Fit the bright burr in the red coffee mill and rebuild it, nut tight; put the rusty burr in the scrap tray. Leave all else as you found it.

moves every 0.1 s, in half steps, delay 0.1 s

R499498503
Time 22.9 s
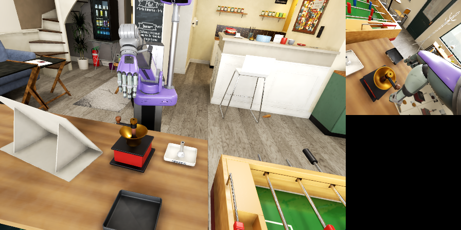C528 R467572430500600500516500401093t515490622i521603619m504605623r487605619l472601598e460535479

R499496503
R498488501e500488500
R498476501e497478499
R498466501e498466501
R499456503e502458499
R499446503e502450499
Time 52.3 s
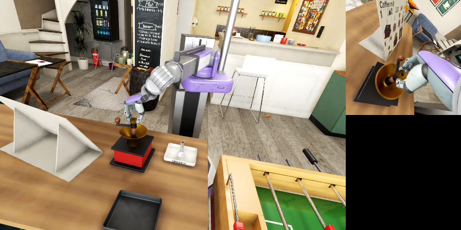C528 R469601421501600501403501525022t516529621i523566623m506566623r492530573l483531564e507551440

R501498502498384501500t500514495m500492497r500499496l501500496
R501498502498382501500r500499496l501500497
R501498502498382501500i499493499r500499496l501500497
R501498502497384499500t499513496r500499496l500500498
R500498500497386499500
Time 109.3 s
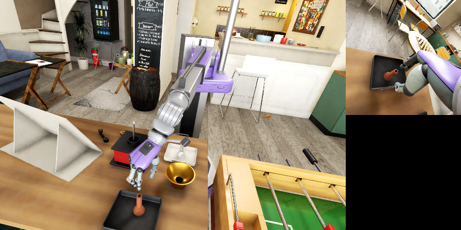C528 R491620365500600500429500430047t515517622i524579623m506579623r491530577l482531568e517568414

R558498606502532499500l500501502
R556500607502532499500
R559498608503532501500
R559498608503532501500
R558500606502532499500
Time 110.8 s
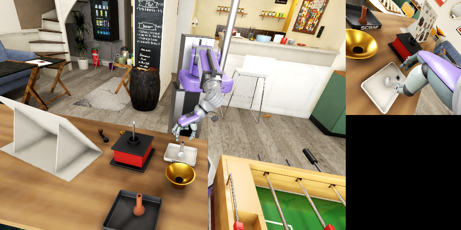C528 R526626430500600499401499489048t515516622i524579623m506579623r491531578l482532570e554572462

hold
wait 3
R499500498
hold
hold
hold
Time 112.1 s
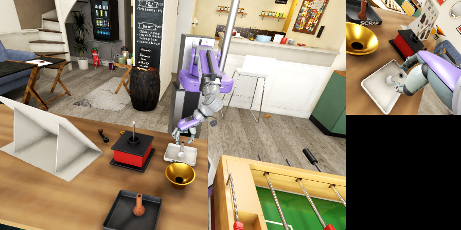C528 R525633431500600500401500490040t515519622i524575623m507575623r491531578l482532570e554578462

Rt500503500i500495500m500495500
Rt500504500i500495500m500495500
R498498501t500504500i500495500m500495500
Rt500505500i500495500m500495500
Rt500505500i500495500m500495500
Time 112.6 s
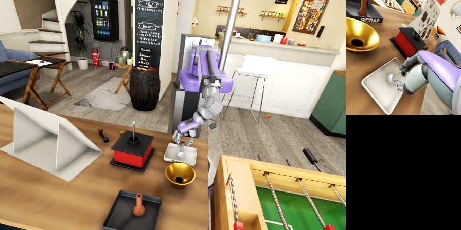C528 R526635431500600500401500490028t515524622i524567623m507567623r491531578l482532570e554579462

Rt500505500i500495500m500495500
Rt500505500i500495499m500495500
Rt500505500i500495499m500495500
Rt500505500m500495500
Rt500505500i500503501
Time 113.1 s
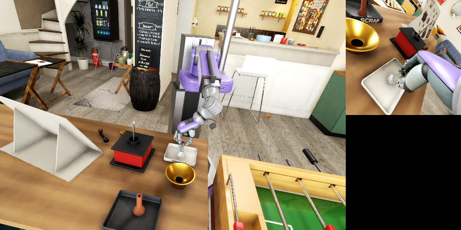C528 R525635430500600500401500490013t515531622i524560622m507559623r491531578l482532570e554579462

Rt500502500i500503501m500499500
Rt501509497i499498500m499496498r500499498l500500499
Rt501514494i499494498m499492496r500499496l501499496
Rt500508496i499497499m499495497l502499496
Rt500510497i499495499m500492497r500499496l502500496
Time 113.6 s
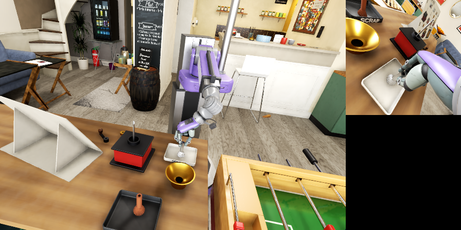C528 R525635431500600500401500490009t516535621i524560622m506558623r491531576l482532567e554579462

Rt500511496i499494499r500499496l502500496
Rt500514495i499493498m500491496r500499496l501499496
Rm499491496r500499496l501499496
Rt500515494r500499496l500499496
Rm499491496r500499496
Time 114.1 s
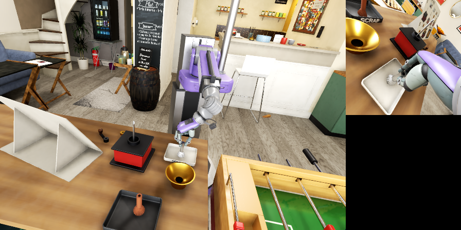C528 R525635430500600500401500490009t516534622i524559622m506557623r492529571l484531561e554579462

R500494500t501516494r500499496l500500498
R500486500i499493498m500490496r500500496l500501498
R499474503r500500496
R499464503
R498454501t500517493m499489495r500500497
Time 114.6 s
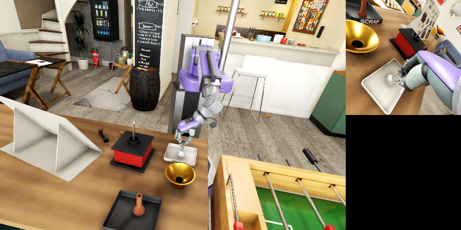C528 R525631431500600500401500490008t516535622i524559622m507557623r492528566l483531557e554576462

R496442501t500518493i498492498
R487430505t500520492i498491498m499488494
R471420508
R461424510500498500500
R457444511
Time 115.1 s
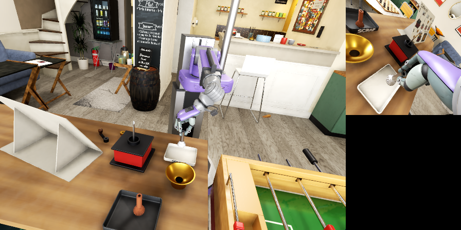C528 R522615431500600500401500490008t515535622i524559622m506557623r492528565l483531556e550562463

R448456510
R437454508
R422446507
R410440503500498500500
R403438497
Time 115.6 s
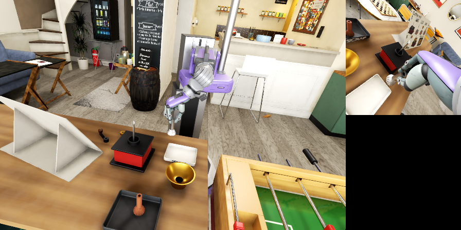C528 R506602433500600500401500489008t515535622i524559622m506557623r492528565l483531556e536551465

R400438490
R400440483
R400442477499498503500
R406446475
R409448472
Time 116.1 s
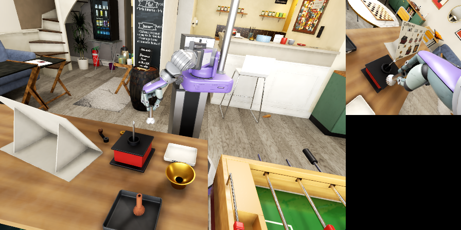C528 R481587429501600500401501487008t515535622i524558622m506557623r492528565l483531556e515539458

R423456475
R444468482
R469480490500498500500
hold
hold
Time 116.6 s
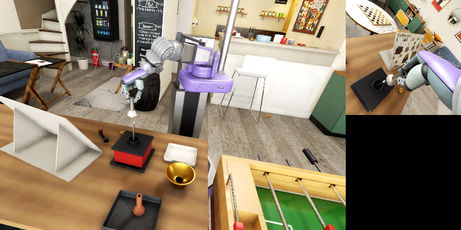C528 R466579424501600501401501486008t515535622i524558622m506557623r492528565l483531556e504533453

R503498501499500503500
hold
R501498502
hold
hold
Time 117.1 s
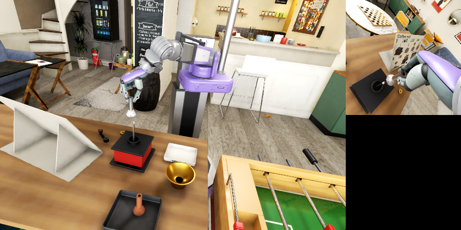C528 R466579424500600500401500486008t515535622i524558622m506557623r492528565l483531556e504534453

hold
hold
Ri499493498m499487493
hold
hold
R512510493
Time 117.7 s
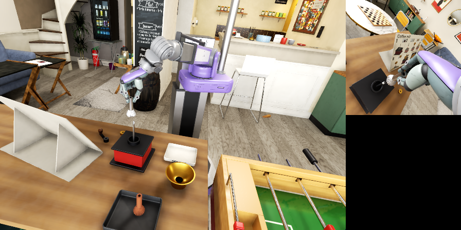C528 R466579424500600500401500486008t515535622i524558622m506557623r492528565l483531556e504534454

R522522485
R519526487503500501500
R509522495
R502518499
R501512502
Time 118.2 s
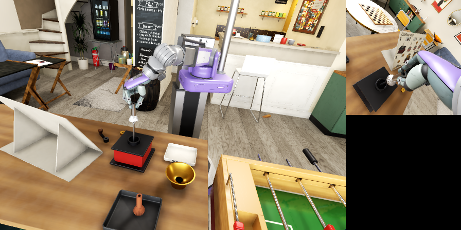C528 R469586421499600501401499486008t515535622i524558622m506557623r492528565l483531556e507539451

R501506502
hold
hold
hold
R500542500
R500586500
